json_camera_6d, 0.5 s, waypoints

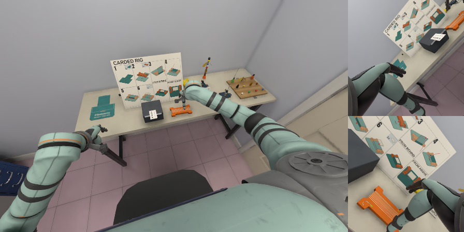R 51 -87 720, -1 58 81, -22 -80 56, 81, tips 13 -10 103, 18 89 104, 3 90 105. L -291 102 481, -2 58 82, 26 79 -55, 81, tips 13 10 103, 18 -89 104, 3 -89 105. Base. Head -15 51. Camera 628, 2 -58 -82
{"right": {"position": [0.051, -0.087, 0.720], "rotation": [-0.976, 0.169, -0.138, -0.218, -0.797, 0.563], "gripper": 0.081, "thumb": [0.013, -0.010, 0.103], "index": [0.018, 0.089, 0.104], "middle": [0.003, 0.090, 0.105]}, "left": {"position": [-0.291, 0.102, 0.481], "rotation": [0.965, -0.202, 0.167, 0.261, 0.791, -0.553], "gripper": 0.081, "thumb": [0.013, 0.010, 0.103], "index": [0.018, -0.089, 0.104], "middle": [0.003, -0.089, 0.105]}, "base": [0.000, 0.000, 0.000], "head": [-0.260, 0.891]}

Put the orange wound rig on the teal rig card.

{"right": {"position": [0.051, -0.072, 0.742], "rotation": [-0.976, 0.169, -0.139, -0.218, -0.798, 0.562], "gripper": 0.079, "thumb": [0.013, -0.006, 0.104], "index": [0.018, 0.084, 0.105], "middle": [0.003, 0.085, 0.105]}, "left": {"position": [-0.291, 0.102, 0.481], "rotation": [0.965, -0.201, 0.168, 0.261, 0.792, -0.552], "gripper": 0.081, "thumb": [0.013, 0.010, 0.103], "index": [0.018, -0.089, 0.104], "middle": [0.003, -0.089, 0.105]}, "base": [0.000, 0.000, 0.000], "head": [-0.260, 0.891]}
